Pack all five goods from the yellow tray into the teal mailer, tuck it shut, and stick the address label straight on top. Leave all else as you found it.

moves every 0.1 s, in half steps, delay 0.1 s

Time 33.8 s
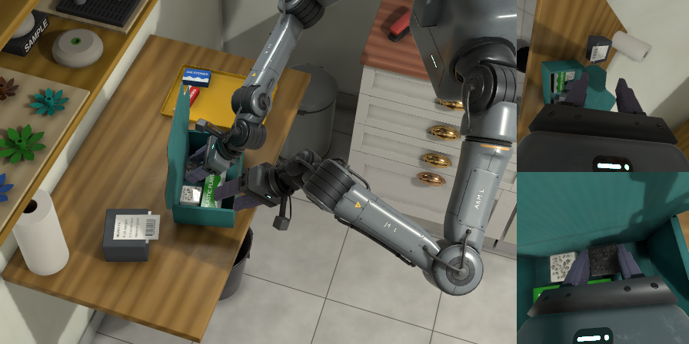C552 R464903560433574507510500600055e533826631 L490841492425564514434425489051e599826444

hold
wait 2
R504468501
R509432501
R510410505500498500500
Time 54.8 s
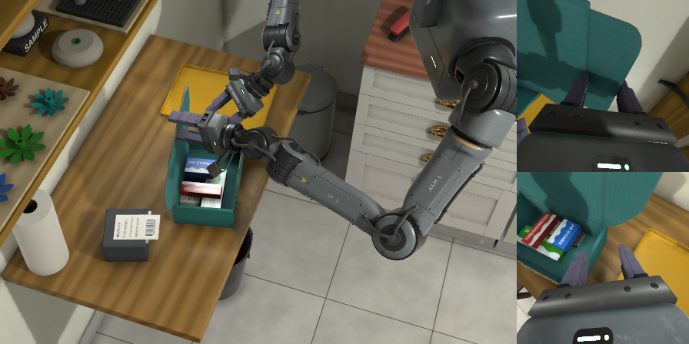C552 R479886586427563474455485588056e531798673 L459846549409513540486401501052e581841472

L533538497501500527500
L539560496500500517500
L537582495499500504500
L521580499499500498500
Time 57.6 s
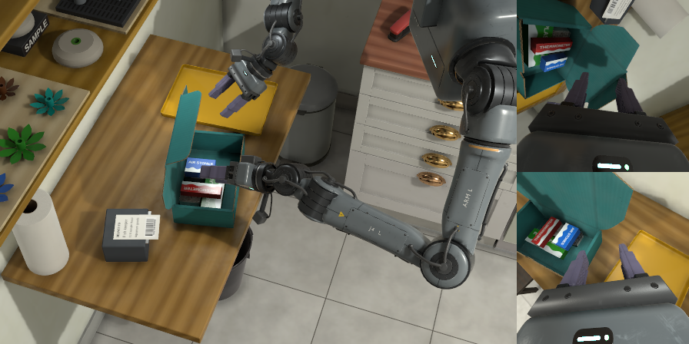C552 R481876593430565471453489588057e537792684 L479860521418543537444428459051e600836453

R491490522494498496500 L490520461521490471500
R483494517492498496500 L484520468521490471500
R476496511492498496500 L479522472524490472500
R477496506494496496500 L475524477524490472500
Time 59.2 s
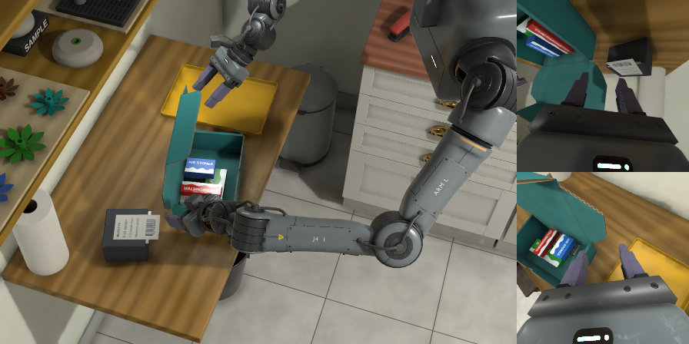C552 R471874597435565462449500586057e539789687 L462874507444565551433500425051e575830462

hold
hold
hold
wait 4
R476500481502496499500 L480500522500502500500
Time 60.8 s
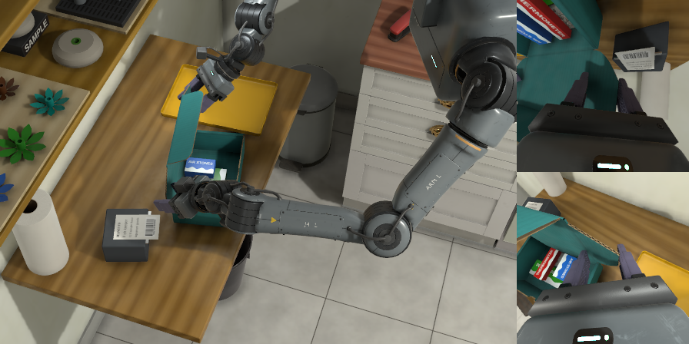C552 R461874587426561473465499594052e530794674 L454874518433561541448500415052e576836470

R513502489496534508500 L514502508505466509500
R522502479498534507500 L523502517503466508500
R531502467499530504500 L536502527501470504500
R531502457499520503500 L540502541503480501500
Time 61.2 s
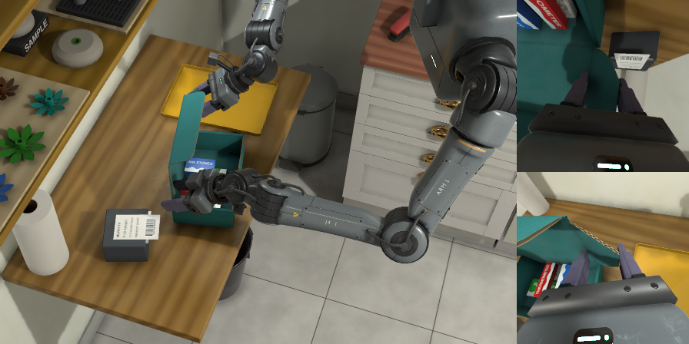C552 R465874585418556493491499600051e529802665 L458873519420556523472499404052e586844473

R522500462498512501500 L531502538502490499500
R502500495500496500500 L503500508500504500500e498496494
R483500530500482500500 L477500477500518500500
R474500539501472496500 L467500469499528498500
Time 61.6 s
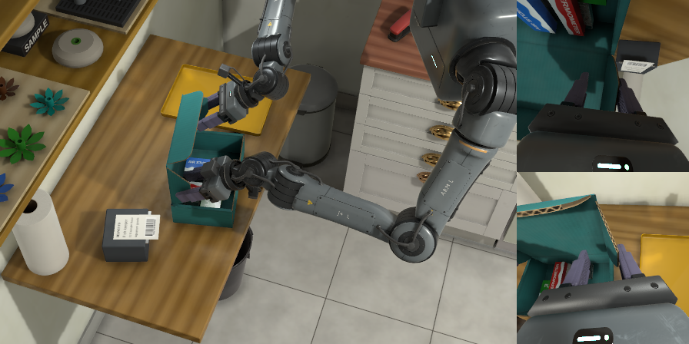C552 R468874581417556495494500600051e528801665 L462874523420556521475500403051e586844473

R488502530502468493500 L482502475498532494500
R530502525501478496500 L524502468498522494500
R565500527502488499500 L559500457497512499500
R560496536512490504500 L554496455489510506500
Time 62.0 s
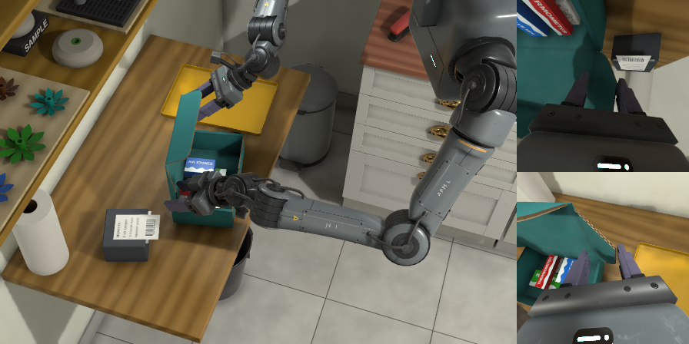C552 R467874587421558481476499597051e530795673 L460874517426558534458500409051e584840468

R528488543521488511500 L520486455482512515500
R497480544526484514500e511478524 L489480457477516519500
R485482542528482513500e522492532 L479482461475518520500
R483482542529482515500e527502533 L475482462475518520500
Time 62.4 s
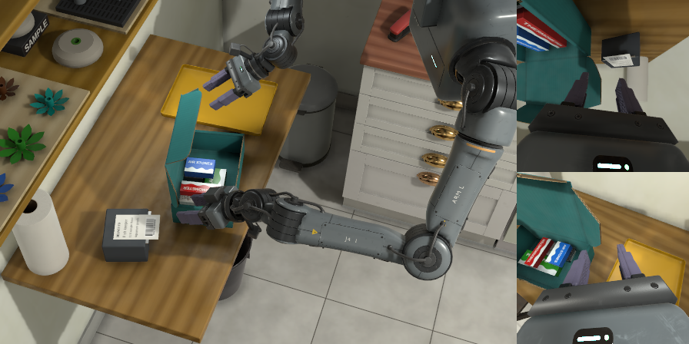C552 R474871597419555481466481592051e534789681 L466871506424555534449482416051e591836457

R478482540527484516500e526504529 L470484464475516520500
R452488532521486511500e512498515 L446488475480514516500
R426494525515490507500 L424494491487510511500
R423496516508496505500 L423494500
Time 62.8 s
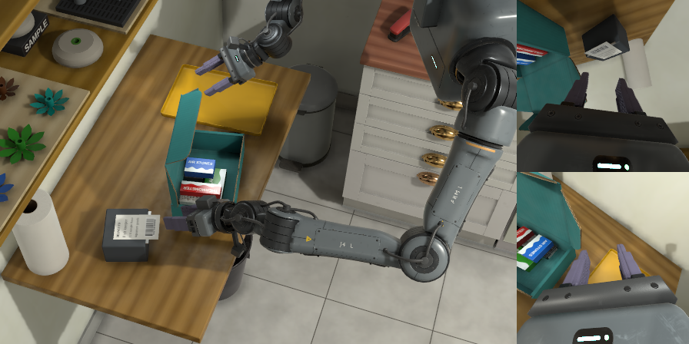C552 R466868605416551481458461582051e537789685 L456868499421551535443461427051e582832458

R443500506 L443502506498500501500
R473504501 L472504504
hold
hold
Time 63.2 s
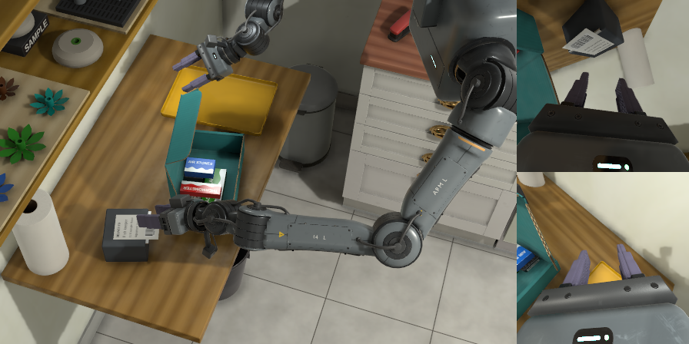C552 R456868607415550482458459581051e536789683 L445868500421550535443459428051e575831462

hold
R512498481506492500500 L513498519494508502500
R524494461513484500500 L525494538488518502500
R527494458515480501500 L528494537484524502500
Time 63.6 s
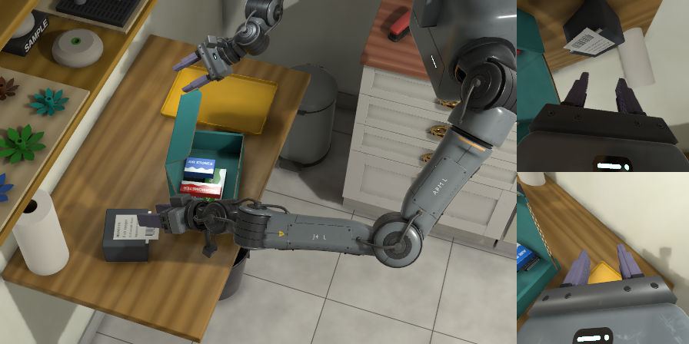C552 R458868604416550480455456578051e535788682 L448868503422550537440457432051e576830461

R521494465519476499500 L526492531482526504500
R515492465520472501500 L525492533481528505500
R514492463520470501500 L521492535481530505500
R508494463519470499500 L515494535482530504500
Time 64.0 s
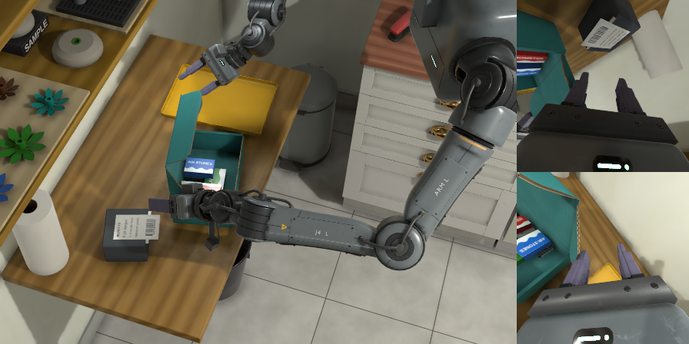C552 R462866596420553472443447563051e533786681 L453866510427553543431447450051e576828459

R502494465516470498500 L510496533484530504500
R497494469515470499500e486476484 L505496530484530504500
R496496472515470499500e485474482 L501494527484532502500
R494496472515470501500e493488492 L500496530485532501500
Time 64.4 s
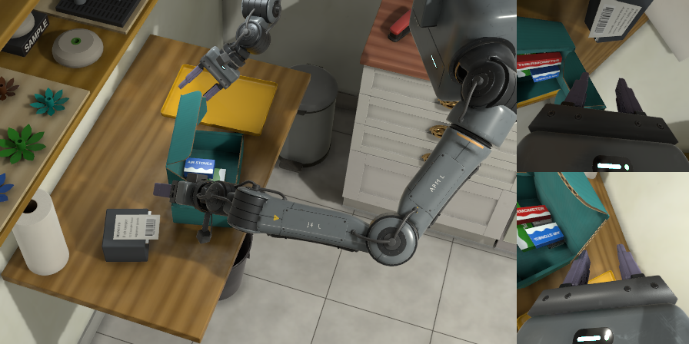C552 R463865588429559461430439537051e530780677 L455865517438558553424439478050e568822459

R493496475515470501500e495500493 L500496528486530503500
R500500477515470501500e495500493 L504498528485530505500
R506504476516472503500e491492486 L511502526486530507500
R533520479515478505500 L535518519485528512500
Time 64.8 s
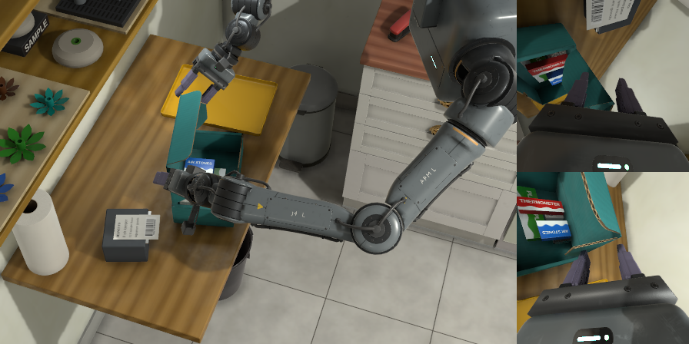C552 R462865583438563454425435512051e529779675 L456864522449564558424435504051e562816461

R555536482512482509500 L557536509485524518500
R562554484509486507500 L565552508487520517500
R550560490508492505500 L551558507488516515500
R532552501505494502500 L532550499491512510500
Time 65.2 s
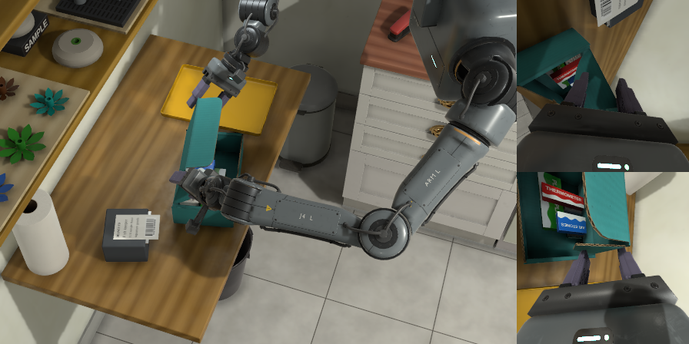C552 R472873580440564452428431497051e528783674 L467872523451564559435428524051e571820456

R524542508503496501500 L522542490496508506500
R524536508503498501500 L518538491497504503500
R526532501503498501500 L519538495
R518520498 L513532500
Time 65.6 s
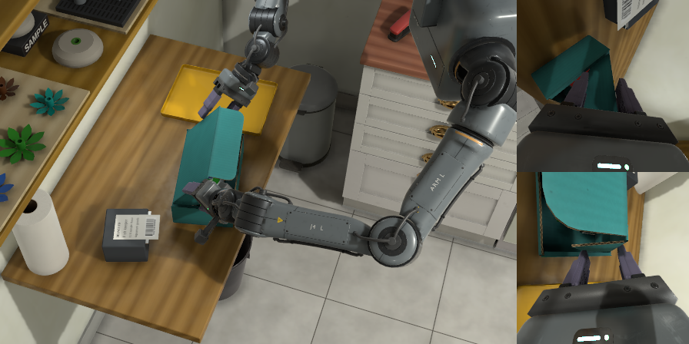C552 R477881581440564452430429493051e529788674 L471881522452564559439427530051e574823455

R509506501 L506526500500500500500
R515480512499502496500 L502520499
R534460522498504490500
R552442515496506484500
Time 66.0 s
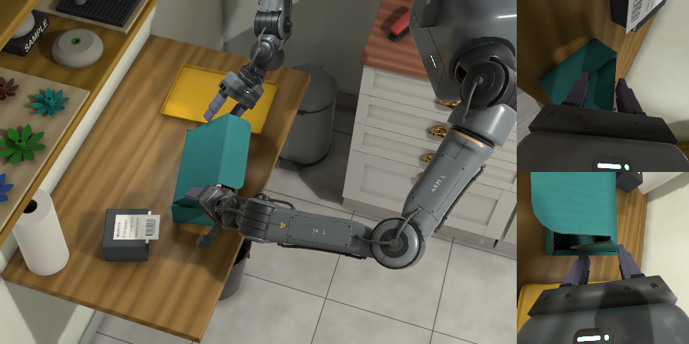C552 R481880582441565452428431494051e531785678 L471884521451563560440426530050e574823455

R564430494495508481500
R552436462496510478500e496476499
R530448431496510476500e468480452
R512460410496510476500
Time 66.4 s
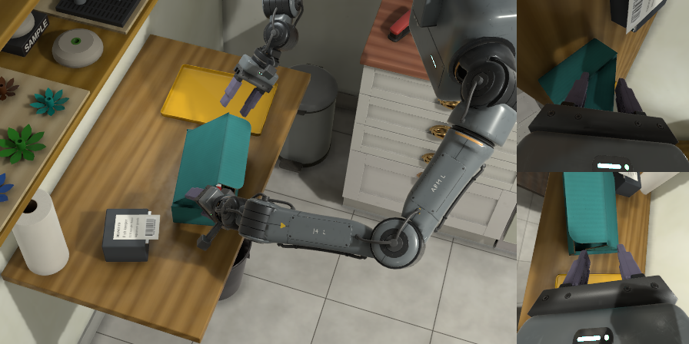C552 R492867580447571453420440500051e533780681 L471884521451563560440426530050e574823455

R498466403496510478500
R495474400497508480500
R495480400498506484500
R495490398498504490500
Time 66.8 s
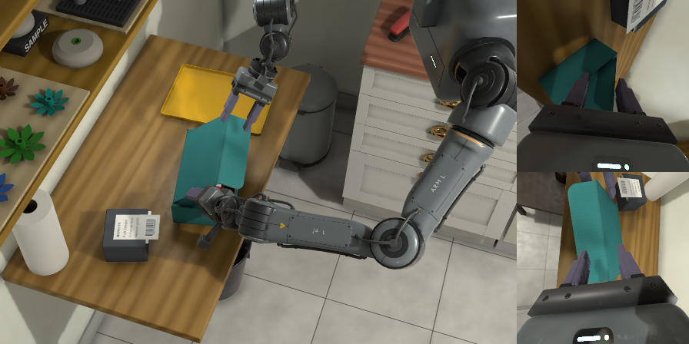C552 R492859558457578454411455507051e521776661 L471884521451563560440426530050e574823455

R493500400
R496504419
R498502441
R498502471500500500500e497498467
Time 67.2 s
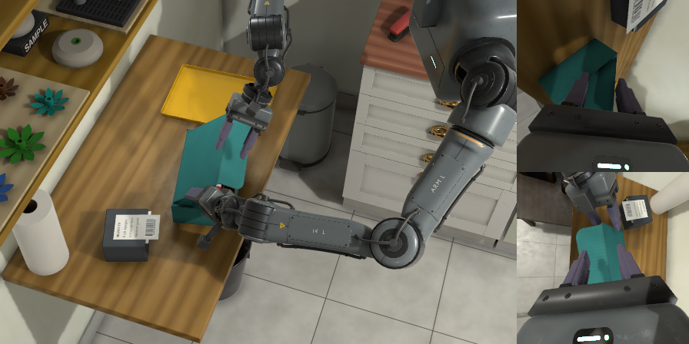C552 R490858535459579454409459509051e515777637 L471884521451564560440426530050e574823455

R502502493e497492491
Re498494501
hold
hold
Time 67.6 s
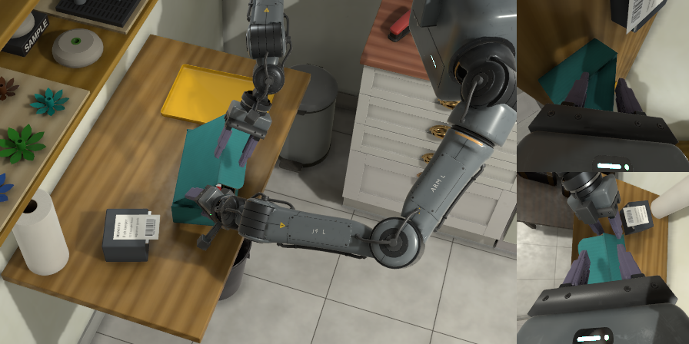C552 R490858533459579454409459509051e515776636 L471884521451564560440426530050e574823455

hold
R501502504
R502502506
hold
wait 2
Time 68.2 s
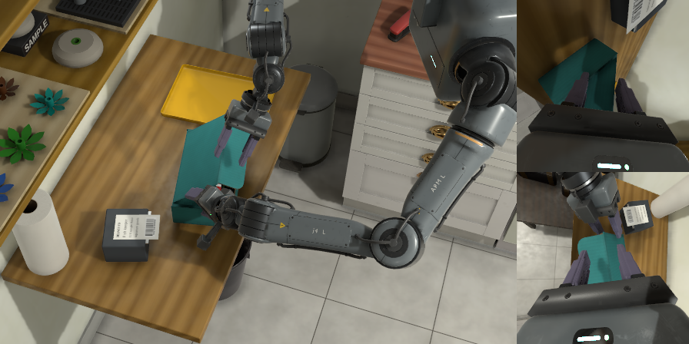C552 R490858533459579454409459509051e515776636 L471884521451564560440426530050e574823455

R493524505 L508520504
R483546506 L508522504
R483550506
R487542505
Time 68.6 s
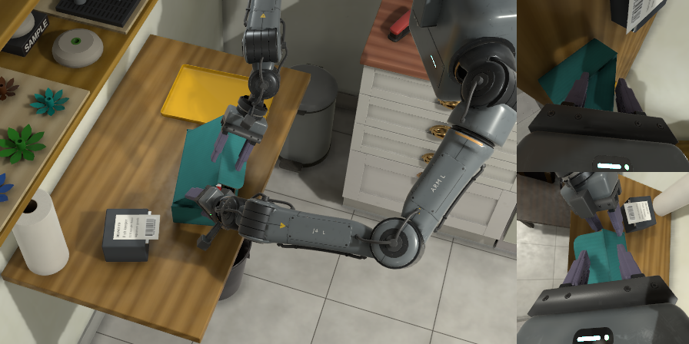C552 R487866534460579454409459509051e515780636 L471884521451563560440426530050e574823455

R487536505
R487534505
R487532505
R491532503
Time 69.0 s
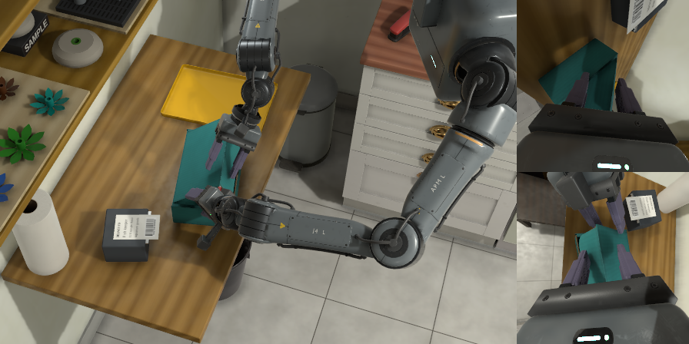C552 R484873534460579454409459509051e516785635 L471884521451563560440426530049e574823455

R497534503
R505534502
R510534503
R511534502
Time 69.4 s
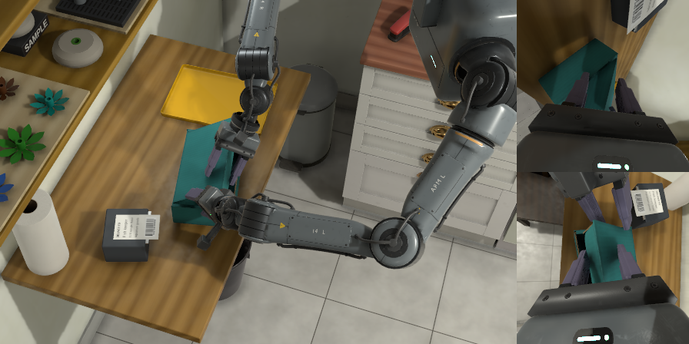C552 R484878534460579454409459509052e516787634 L471884521451563560440426530049e574823455

R510526503
hold
hold
hold
R520506501501500497503
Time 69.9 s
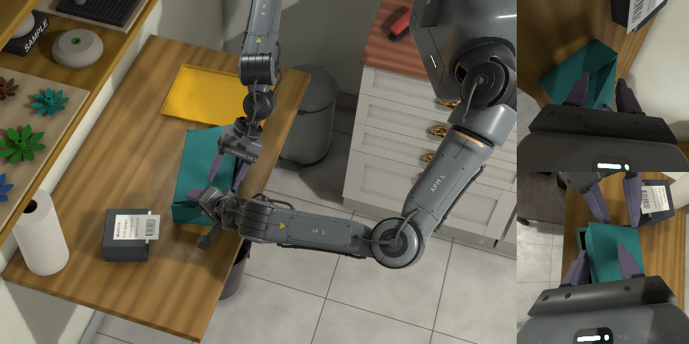C552 R485882534459579454410458509052e516790634 L471884521451563560440426530049e574823455

R538510499
R546526498
R535542498 L507516502
R523542500 L507496495498498501500
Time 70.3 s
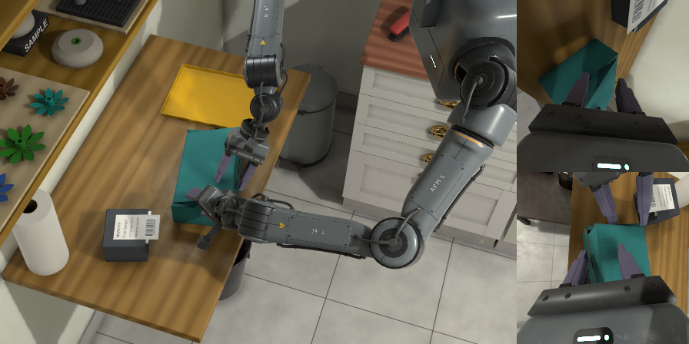C552 R490884534459579454410458509051e517792633 L471884521452564560440426530049e574823455

R515534501 L509474488498494505500
R509530501 L509470473498484511500
R506522498 L508478463498476518500
R506492500 L509486461499474522500
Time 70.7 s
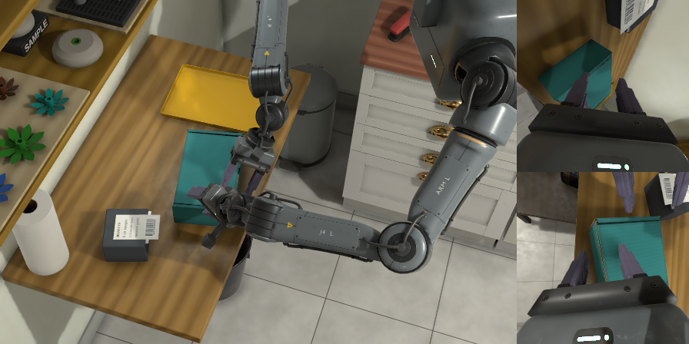C552 R493891534459579454410458509055e518796632 L473879517443561555442423526051e583824449

R506466504499502496500 L506488459499474522500
R494446524492508495500 L498494465499474522500
R479446548484514491500 L484500474499474522500
R473464567481516488500 L473508484499474522500
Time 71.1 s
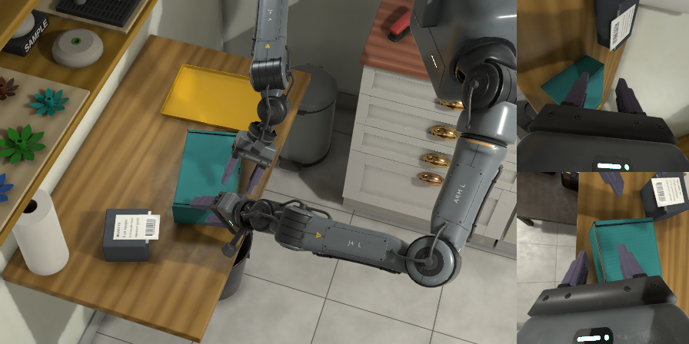C552 R493885536459578453409461513055e517793636 L474877510426552543450415517051e592826447

R472478570478518487500 L464512490499474522500
R470484570476520486500 L462516488499474522500
R469484571476520487500 L462518488499474522500
R469484571478518487500 L469516492500478517500
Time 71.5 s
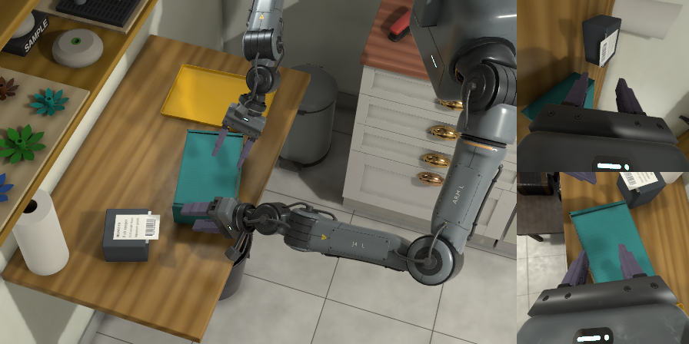C552 R486878553460573445409476534055e523791661 L465880506411538524463407508051e593836456

R470484570478518487500e532492571 L479510495500484511500
R468484569476520487500
R469484567479518489500
R477488553484514491500 L498500501
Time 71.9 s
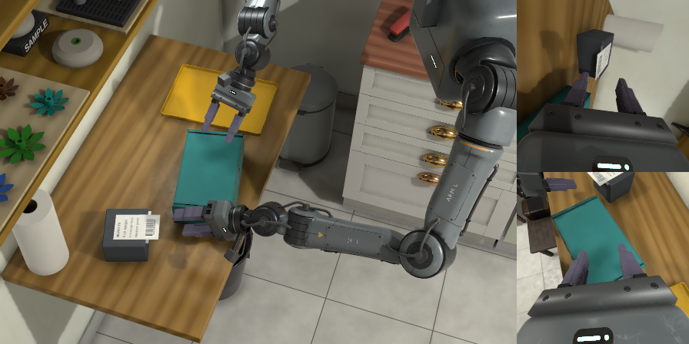C552 R479874569458567439414492550055e531790676 L462882505406531515469405505051e592839460

R484492538486510492500 L498500501501500502500
R490496519492506496500
hold
R499500498
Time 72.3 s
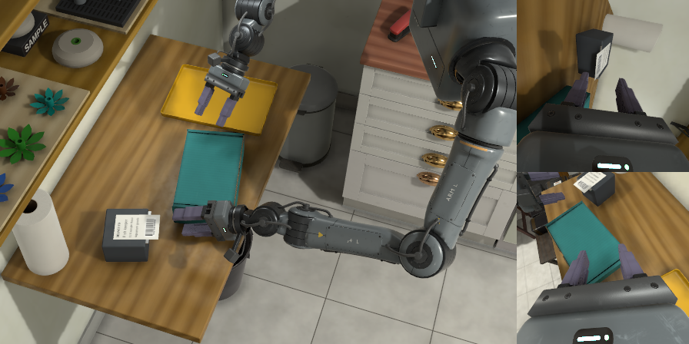C552 R476873576457564437417500556055e534790680 L462882505406531515470405504051e592839461

hold
hold
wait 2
R499500498
hold
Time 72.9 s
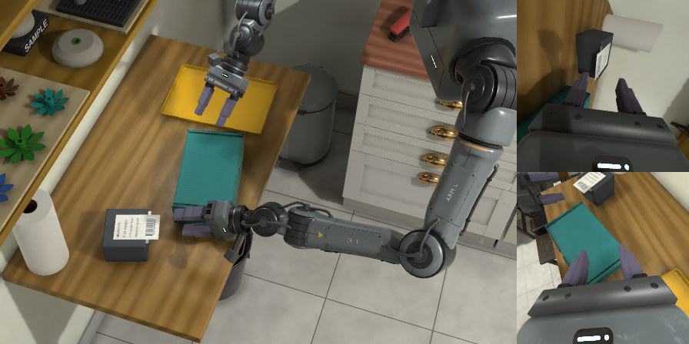C552 R476873576457564437417499556055e534790680 L462882505406531515470405505051e592839461

hold
hold
R500500500500500500460 L490512502502500510479
R500500500500500500460 L480524503504500522500
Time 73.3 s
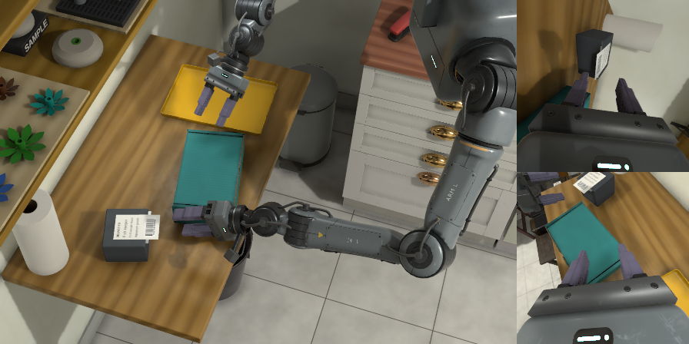C552 R476873576457564437417499556055e534790680 L460883505405528515473404504051e592840462

R501500502500500500460 L474532505505500530500
L472532504505500532500
R500500500500500500460 L468524505503500526500
R499500498500500500472 L460514508502500518500
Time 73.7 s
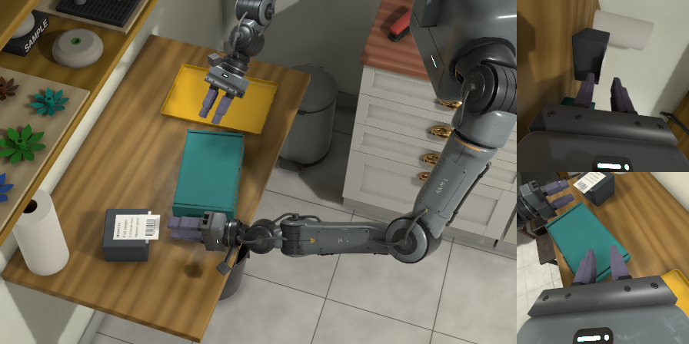C552 R476873576457564437417499556020e534790680 L455889506402508517492400501030e587845473

L458506507502500510500
L460500506500498506500
R500500500 L475500503
hold
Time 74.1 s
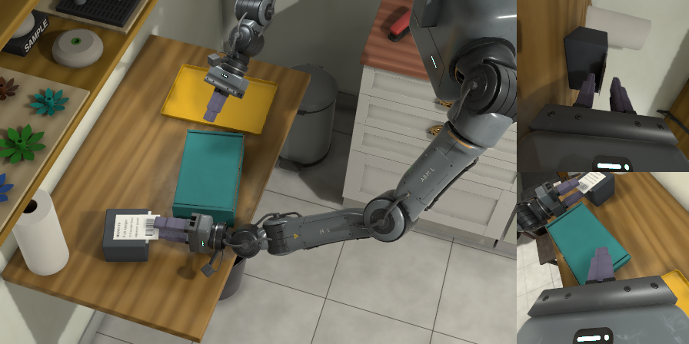C552 R475872576457564437417499556000e534790680 L446889508401499516501400500030e576844487

hold
hold
hold
hold
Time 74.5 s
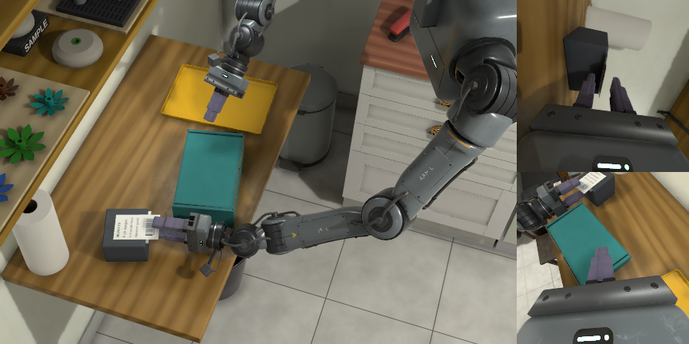C552 R476873576457564437417499556000e534790680 L446890507401500516500400500030e576844487

hold
L500500500500500500470
L500500500
hold
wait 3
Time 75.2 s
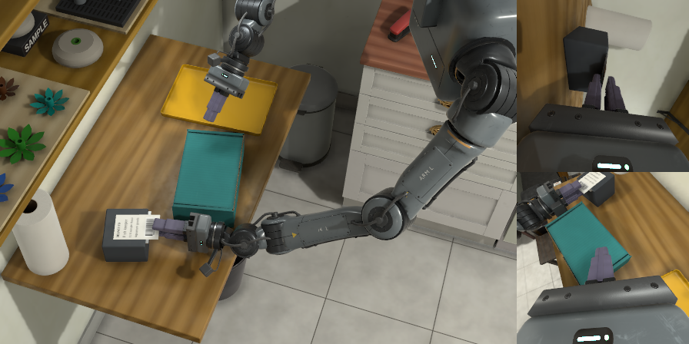C552 R476873576457564437417499556000e534790680 L446890507401500516500400500000e576844487

hold
hold
L508478499
L518454496
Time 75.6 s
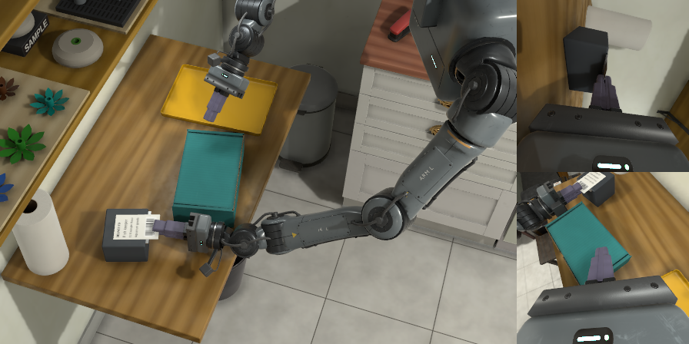C552 R476872576457564437417499556000e534790680 L446889507401500516500400500000e578844485

L522438496501502497500
L519430506501504496500e530484430
L531442533500506494500
L549464559500506494500
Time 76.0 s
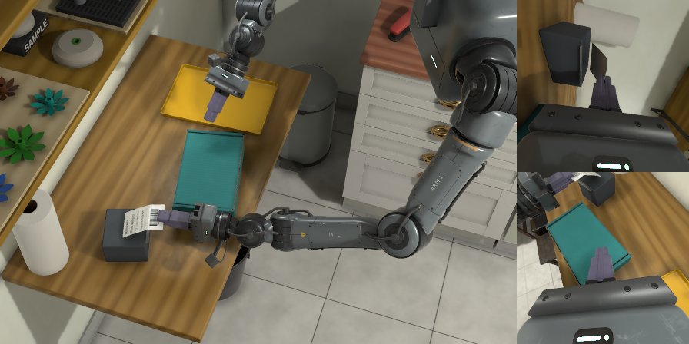C552 R476872576457564437417499556000e534790680 L451875508402502517498400500000e585842470

L560486576500504494500
L561498580501504496500
L559500579501506496500
R499500496 L560500578500506494500
